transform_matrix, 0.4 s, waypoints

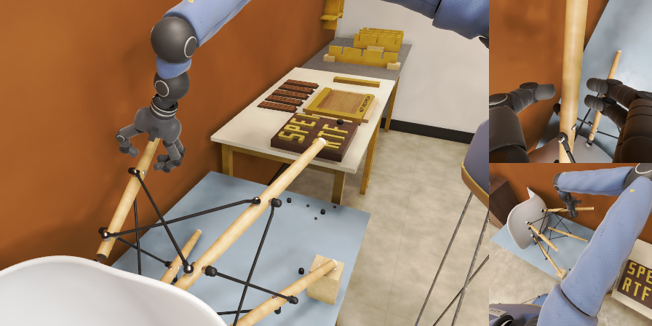R 891 -355 378, 37 -29 -88, -91 8 -41, 46, tips 0 -35 159, 15 34 160, -15 34 160. Base. Camera 686 528 889, -5 -86 -51, -100 6 0
matrix: -0.187 -0.910 0.369 0.891 -0.955 0.080 -0.286 -0.355 0.231 -0.406 -0.884 0.378; gripper: 0.046; thumb: 0.000 -0.035 0.159; index: 0.015 0.034 0.160; middle: -0.015 0.034 0.160
base: 0.000 0.000 0.000

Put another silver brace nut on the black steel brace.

matrix: -0.187 -0.908 0.374 0.892 -0.955 0.079 -0.286 -0.355 0.230 -0.410 -0.882 0.378; gripper: 0.039; thumb: 0.000 -0.032 0.159; index: 0.015 0.029 0.160; middle: -0.015 0.029 0.160
